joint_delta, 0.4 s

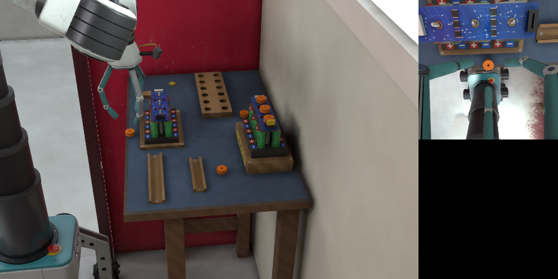R joints 72 35 -110 131 58 -78 -135, 355 -44 67, 0 0 -100, -54 -84 0, 60, tips 0 -36 199, 32 18 200, -31 18 200. Torso joints 455. Camera 410 -1320 804, 10 83 -55, 99 -12 -1

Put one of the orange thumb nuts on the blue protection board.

R479496479480467520472500t500500500i500500499m500500500
